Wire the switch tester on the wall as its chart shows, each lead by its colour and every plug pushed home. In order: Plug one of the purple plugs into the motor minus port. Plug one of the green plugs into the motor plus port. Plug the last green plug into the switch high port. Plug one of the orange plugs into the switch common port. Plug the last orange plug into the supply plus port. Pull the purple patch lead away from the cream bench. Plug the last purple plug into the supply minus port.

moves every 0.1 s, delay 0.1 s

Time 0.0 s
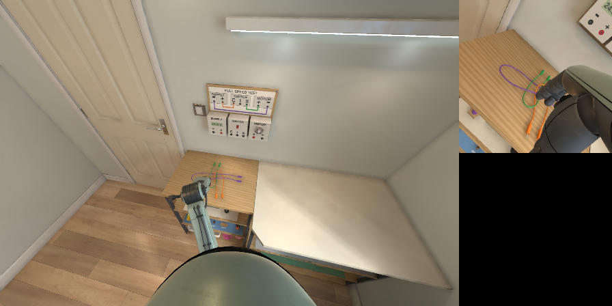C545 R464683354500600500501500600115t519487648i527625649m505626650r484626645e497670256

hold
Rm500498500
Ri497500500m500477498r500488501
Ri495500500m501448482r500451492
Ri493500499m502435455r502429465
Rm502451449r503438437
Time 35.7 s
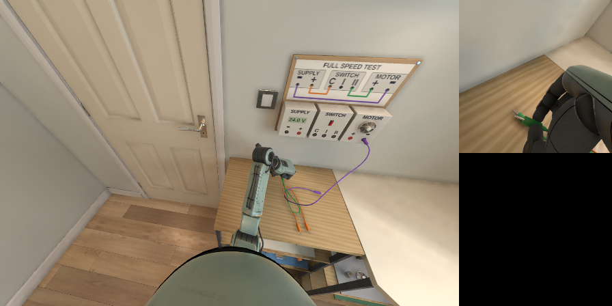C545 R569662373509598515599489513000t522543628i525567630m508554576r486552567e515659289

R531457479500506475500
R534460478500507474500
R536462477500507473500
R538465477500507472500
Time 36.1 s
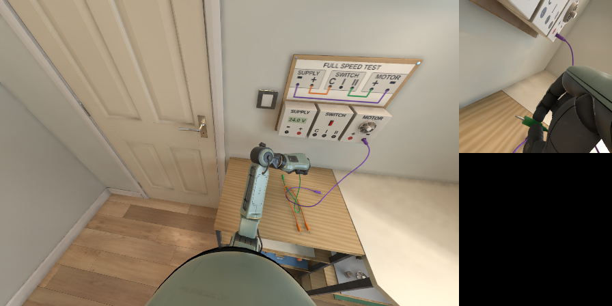C545 R585643364544589513589455504000t522543628i525567630m508554576r486552567e515660287

R539467477500507471500
R541469477500507470500
R542470479500507470500
R542472481500508470500
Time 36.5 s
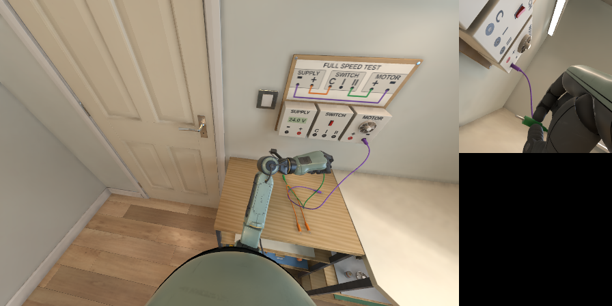C545 R604627354578562506562422496000t522543628i525567630m508554576r486552567e516662280

R541474483500508469500
R537477488500506471500
R533481494500505474500
R528484501500504479500
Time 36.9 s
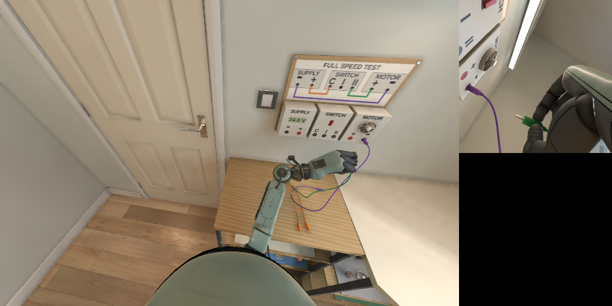C545 R622614347597524497524403490000t522543628i525567630m508554576r486552567e520663277

R522487509499503486500
R513491510500502492500
R505496505500500497500
hold
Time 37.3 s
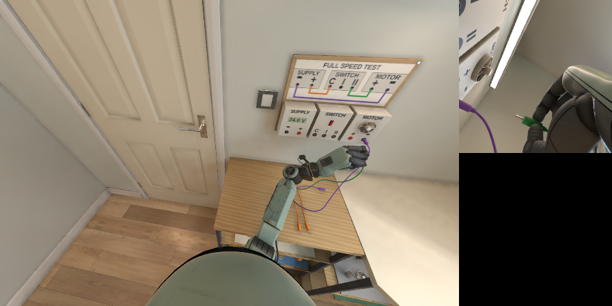C545 R630608350600506492505401490000t522543628i525567630m508554576r486552567e527659282

hold
hold
hold
hold
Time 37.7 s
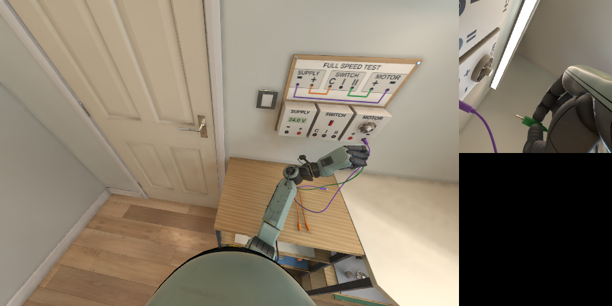C545 R630608350600506493505401490000t522543628i525567630m508554576r486552567e527659282

hold
R502500508501499500500
R504500517502499500500
R505500524502498500500
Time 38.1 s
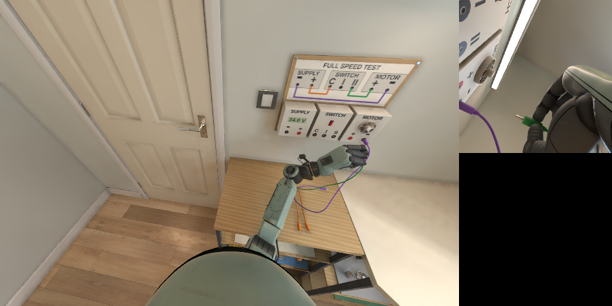C545 R631608352600506494505401489000t522543628i525567630m508554576r486552567e528659283

R505501527503496501500t502509496
R504501526504496501500
R504500524504496500500
R504500521503496500500
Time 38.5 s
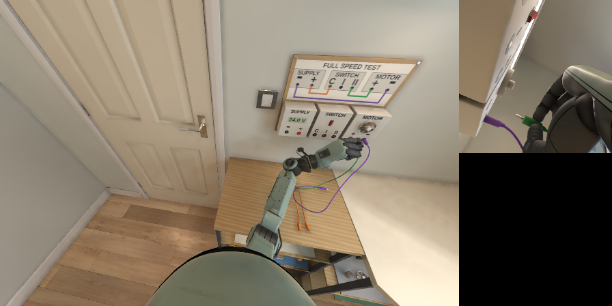C545 R633609363600506499506401484000t523543628i525567630m508554576r486552567e531654291

R504500517502497501500
R502500512501498501500
R501500508
R501500506
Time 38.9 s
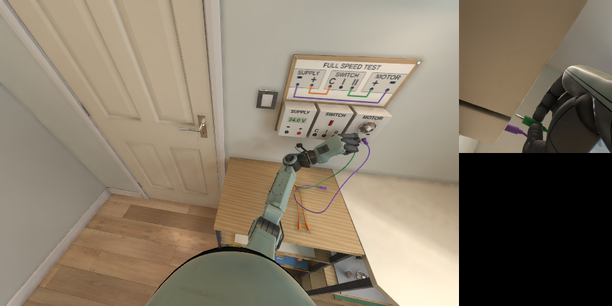C545 R634609370600507502507402482000t523543628i525567630m508554576r486552567e533650296

R501500506
R500499505
R500499503
hold
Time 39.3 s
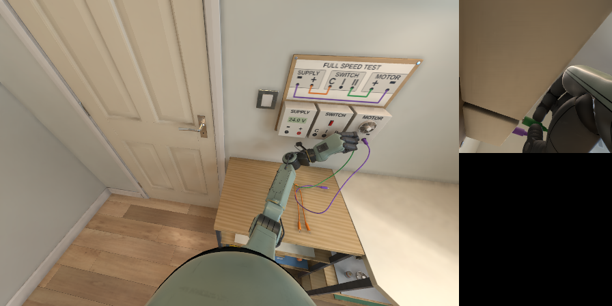C545 R634609373600507503507402482000t523543628i525567630m508554576r486552567e534648298

hold
R499498501t502511495i502490495r500500501
R499497503t503519490i503484490m500500501r500499501
R499498506t504523486i504480486
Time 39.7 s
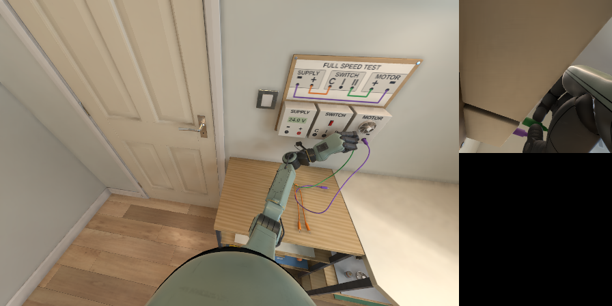C545 R634608373600507503507402482000t522543628i525567630m508554576r486552567e534648298

R500500508i504480486
R501501509t505525485i503478485m500500499
R501500511i504478485r500501499
R501500513
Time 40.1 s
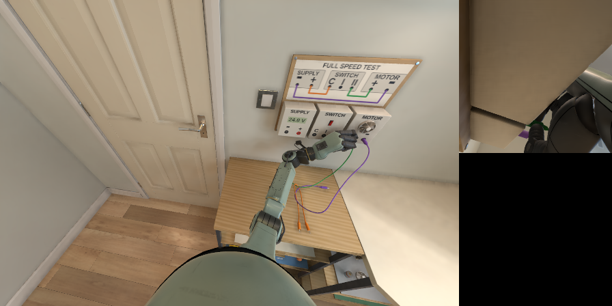C545 R635608376600507502507402482000t521544628i525567631m508554576r486551568e534646301

R501500513
R500501512
hold
R499501507t507523486i505477484
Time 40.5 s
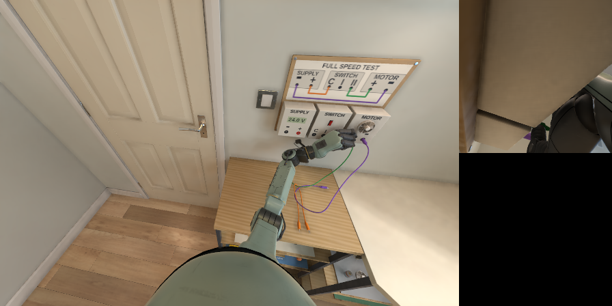C545 R635608378600507502507402481000t518545628i525567631m508554576r486552567e535645303

R498501504
R498501503
R498501503
hold
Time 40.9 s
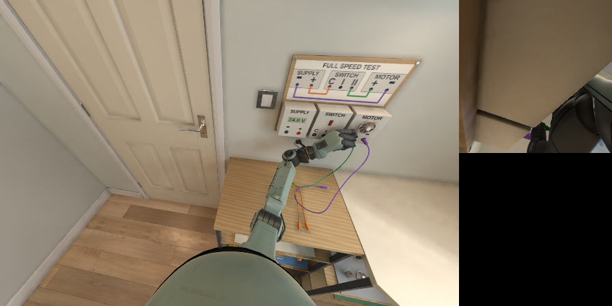C545 R635608377600507503507402482000t518545628i525567631m508554576r486552567e535645302

R498501504
Rt506518490i504482489
R499500501t502506497i501493497
R499500499t500499500i501500500
R498500498i500501500
R495501497t500499500
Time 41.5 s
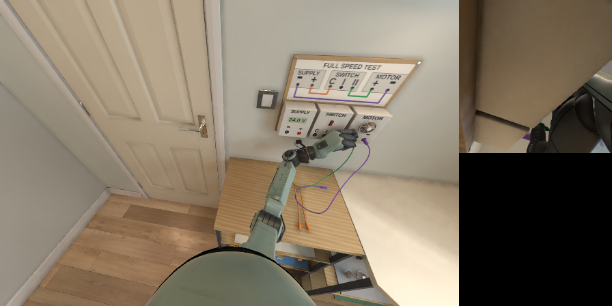C545 R635608376600507503507402482000t518544628i525568632m508554576r486552567e535646301

R488500494i500501499
R479499491t500497500i500502499
R471499483t501494500i499507499m500499504r500498503
R467498476t502498500i499501500m500499507r500497507
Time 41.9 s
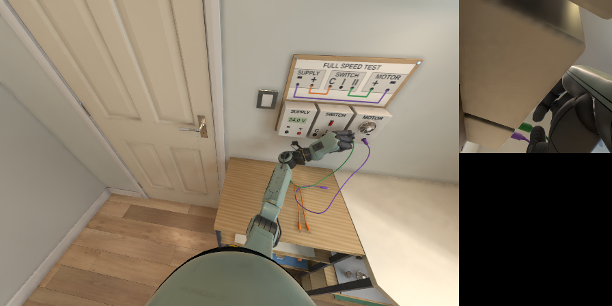C545 R628608373600507503508402482001t518542628i525570631m508554576r486552567e531649298

R473498471t503498500i499502500m499501508r500497509
R482499471m499500507r500498508
R492500481t502500500i500501500m500500503r500499506
Rm500500503
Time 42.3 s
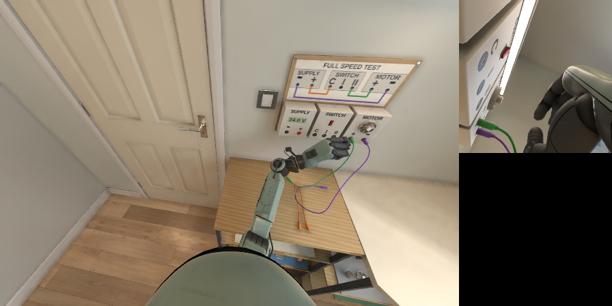C545 R617607361600507503508402482005t521540628i524573631m508553585r486548577e523658287

Rm500500503
hold
R499500499m500500502
R495504492500499502500m500500502
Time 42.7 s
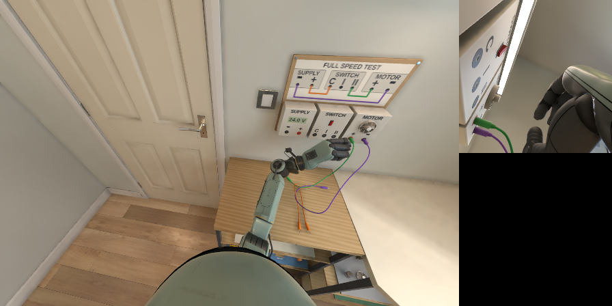C545 R617608360600507503507402482004t522540628i524574631m508553588r486548579e523659286

R491510485499498506500
R487517487496495513500
R484521493494493519500
R483523498493491522500
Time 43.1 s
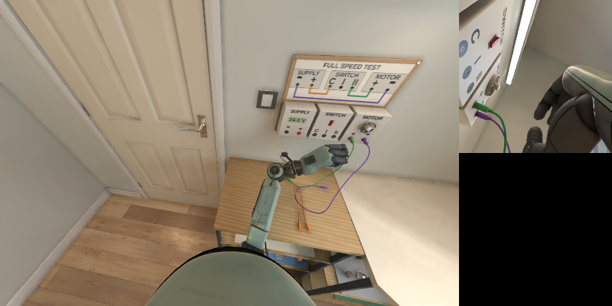C545 R613614356597522508522403487004t522540628i524573631m508553589r486548579e519662279

R484525502493491523500
R483527505493491524500
R482530507493490526500
R482532508492489527500
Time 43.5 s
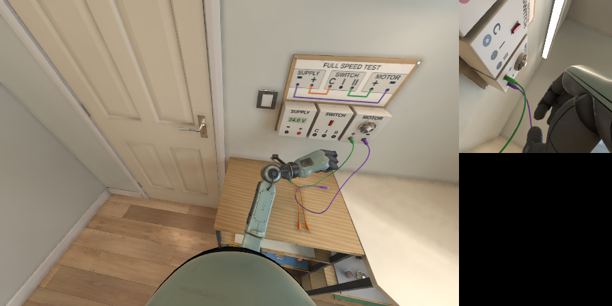C545 R605627357582555516556417502004t522540628i524573631m508553589r486548579e515665274

R482534511491489528500
R481537513491488530500
R481539514491488531500
R481540515491488532500
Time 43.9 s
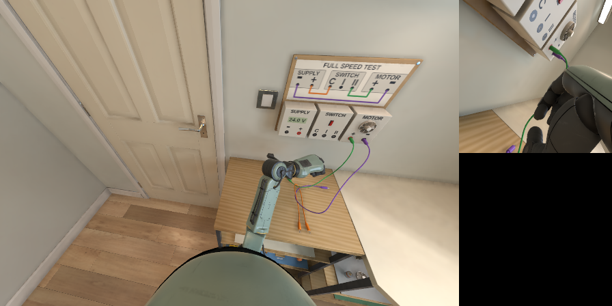C545 R595644362548586518583449523004t522540628i524573631m508553589r486548579e517664277

R483537514492488530500
R486534512492489526500
R490530509494492520500
R494525507497496513500
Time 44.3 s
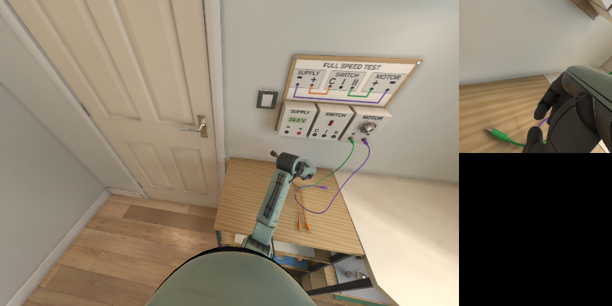C545 R586661368506599510590490542004t522540628i524573631m508553589r486548579e524659284

R497515504499498506500
R499505501
hold
hold
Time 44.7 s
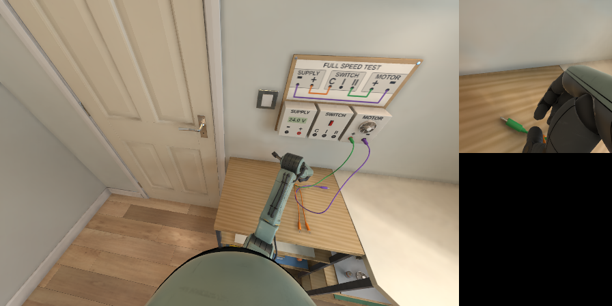C545 R585667369498600509589498545004t522540628i524573631m508553589r486548579e526659284

R501506506
R501512511500499500500
R500517510500498501500
R501519507500498500500
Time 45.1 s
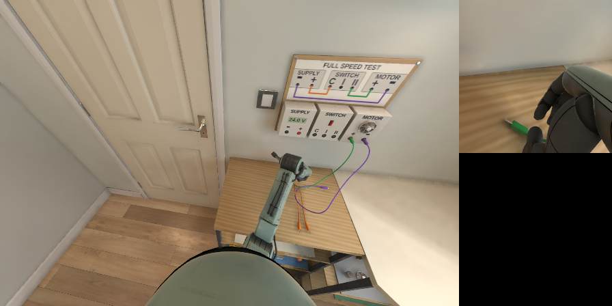C545 R585670372497600508589498546004t522540628i524574631m508553589r486548579e526658285

R501518503
R500515501500499500500
R499510500
R500507500
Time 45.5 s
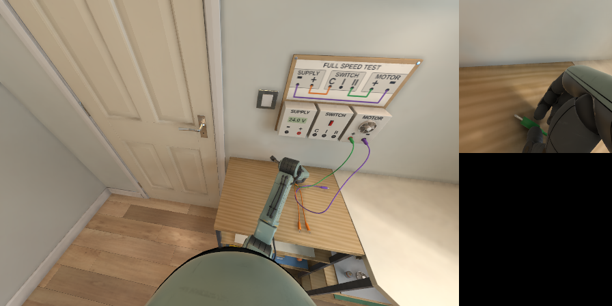C545 R585677373497600508588499548004t522540628i524573631m508553589r486548579e525659283

hold
hold
Rt500501500i500498500
Rt500504500i500495500
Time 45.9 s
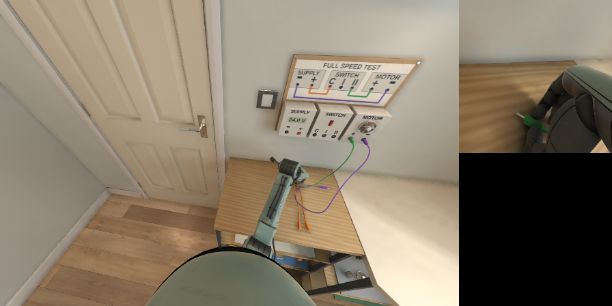C545 R585679373497600508588499548004t522540628i524573631m508553589r486548579e525660283

hold
Rt500504500i500495500
Rt501500500i500499499
Rt501503498i501496497m500500498r500501498
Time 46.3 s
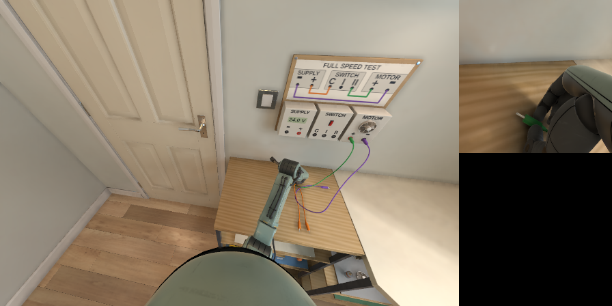C545 R585678373497600508588499548000t522543629i524570631m508553589r486548579e525660283

Rt501506496i501493495m500500496r500500496
Rt501508496i502492496
Rt501508496i502492496m500500496r500500497
Ri501492497m500500496r500500497
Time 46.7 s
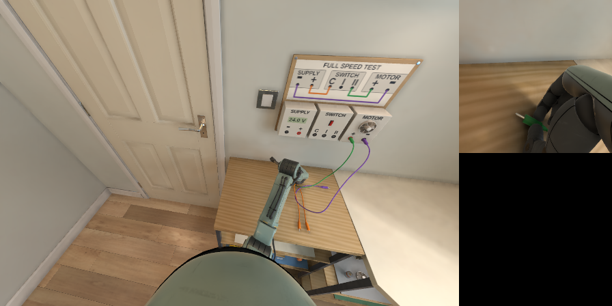C545 R585679373497600508588499548000t522543628i525568629m508553586r486548576e525660283

R500500500i501492497m500500496r500500497
Rt501508497m500500496r500501497
Rm500500496r500501497
R500499500
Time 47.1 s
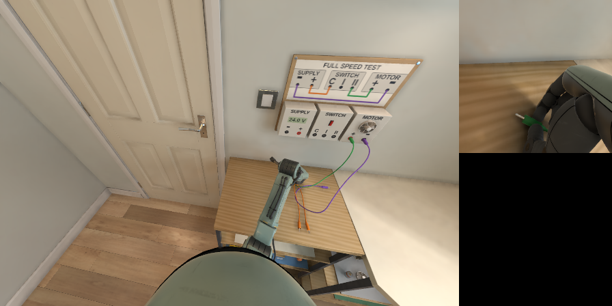C545 R585679373497600508588499548000t522543628i525568630m508553581r486549572e525660283

R500495500m500500497r500501497
R501489500m500501497
R502480499
R503471498500501499500r500502498
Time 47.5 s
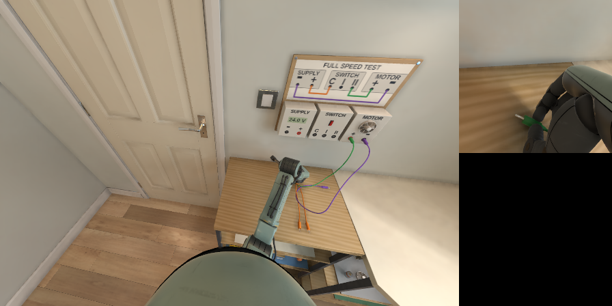C545 R585675373497600508588499548000t522544628i525568630m508554577r486550569e525659283

R505460495502504491500
R508452492504507482500
R511449489505510476500
R513452488505511473500
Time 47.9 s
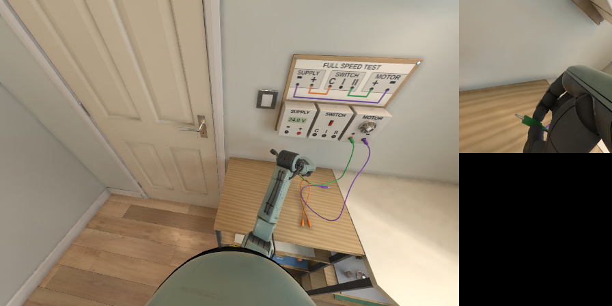C545 R589657371516598512589480540000t522544628i525568630m508554576r486552567e525658286

R515457488505512471500
R516460488506512471500
R516463489506512470500
R516466490506512470500t502509496i502491495
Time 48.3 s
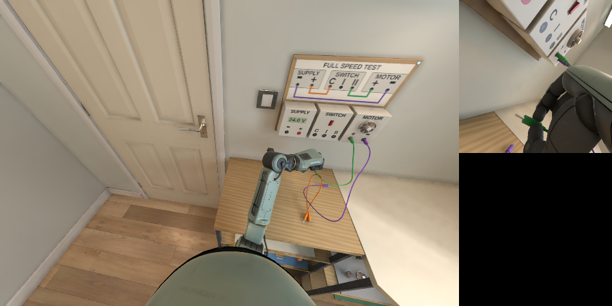C545 R598637365557581514578442521000t522544628i525568630m508554576r486552567e519661284

R515470492505512471500
R516473494505511472500
R516476496505510473500
R515479498505510474500
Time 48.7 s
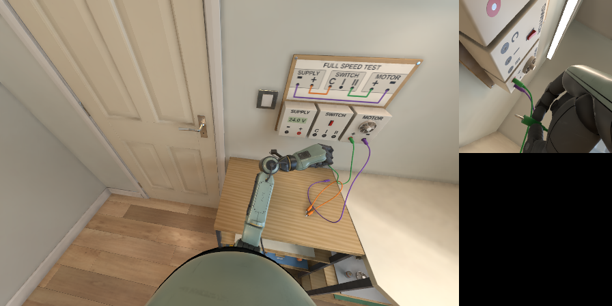C545 R606622361586550507550413504000t522544628i526568630m508554576r486552567e516662281

R515480501505510475500
R514481504505510476500
R513484509504508479500
R511487514502505486500
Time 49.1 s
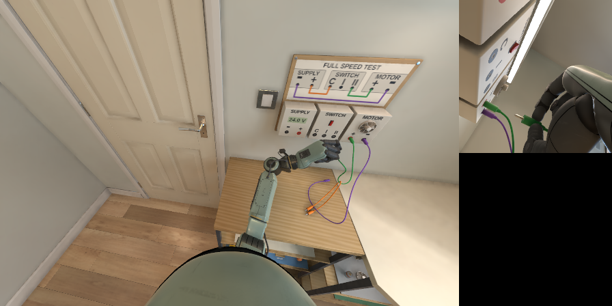C545 R613612361599515495515402491000t522544628i526568630m508554576r486552567e520660285

R507490513501502493500
R503495507
hold
hold
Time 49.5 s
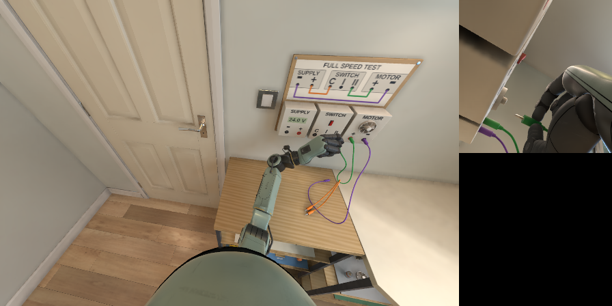C545 R616608366600506492505401489000t522544628i526568630m508554576r486552567e524655292

hold
hold
hold
hold
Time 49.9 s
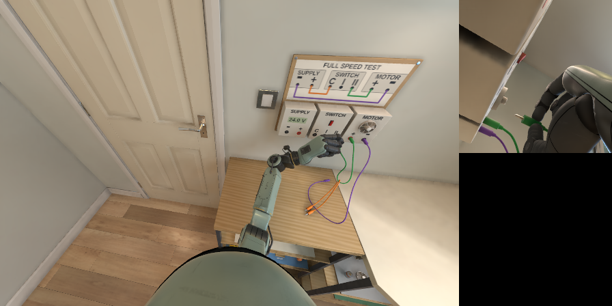C545 R616608366600506492505401490000t522544628i526568630m508554576r486552567e524655292

hold
R501500504502499500500
R503501508505497500500
R503502509507495500500
R503501508507495500500
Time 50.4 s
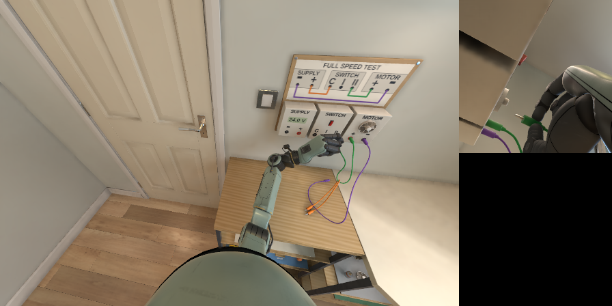C545 R616608368600506495505401486000t522544628i526568630m508554576r486552567e524654293

R503500508505496500500
R502500508504497500500
R502500508
R501500508
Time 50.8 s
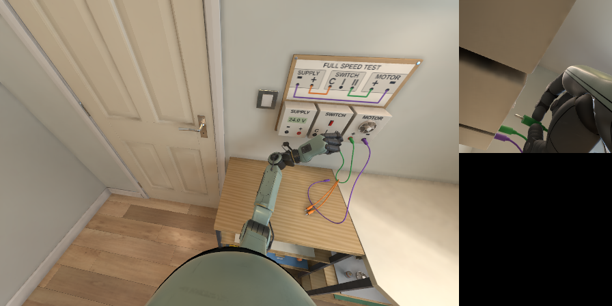C545 R617609371600506502506403478000t522544628i526568630m508554576r486552567e525653295

R501500507
R501500506
R500499504
R499499503
